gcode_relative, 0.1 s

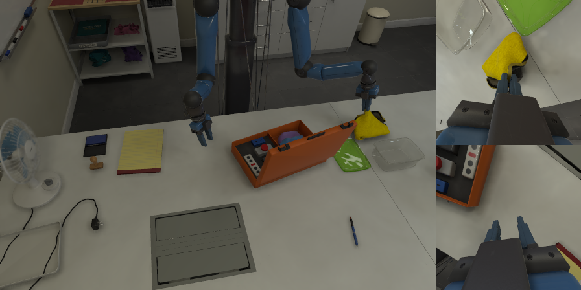R 487 -285 159, 22 22 -95, 71 -70 0, 39. L 401 551 165, 21 20 -96, -71 -65 -29, 8. Base. Camera 1446 -389 1182, -67 11 -74, 16 99 0

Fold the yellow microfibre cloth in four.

T2 G91 G1 X-1.7 Y0.8 Z12.2 A1.2 B-1.3 C-0.2 S7.1
